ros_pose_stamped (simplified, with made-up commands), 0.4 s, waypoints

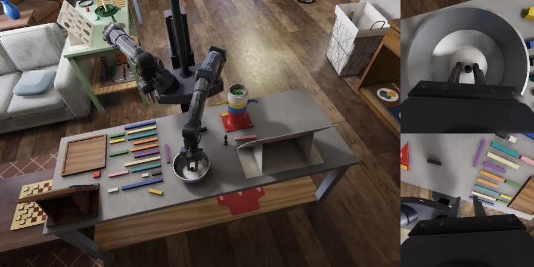R 432 -198 309, 0 0 -100, 41 -91 0, 28. L 709 -92 30, 36 -12 -93, -34 -94 0, 29. Base. Camera 1373 -90 1151, -62 6 -78, 20 98 -8
right_pose: {position: {x: 0.4323, y: -0.1975, z: 0.3092}, orientation: {x: -0.977, y: -0.212, z: 0.001, w: 0.001}}
right_gripper: {position: 0.0276}
left_pose: {position: {x: 0.7090, y: -0.0920, z: 0.0296}, orientation: {x: 0.967, y: -0.169, z: 0.189, w: 0.031}}
left_gripper: {position: 0.0294}
base: {forward: 0.0000, left: 0.0000, turn_left: 0.000}

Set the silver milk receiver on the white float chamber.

right_pose: {position: {x: 0.4325, y: -0.1976, z: 0.3092}, orientation: {x: -0.977, y: -0.212, z: 0.001, w: 0.000}}
left_pose: {position: {x: 0.7088, y: -0.0917, z: 0.0404}, orientation: {x: 0.967, y: -0.169, z: 0.189, w: 0.032}}
left_gripper: {position: 0.0004}
base: {forward: 0.0000, left: 0.0002, turn_left: 0.000}
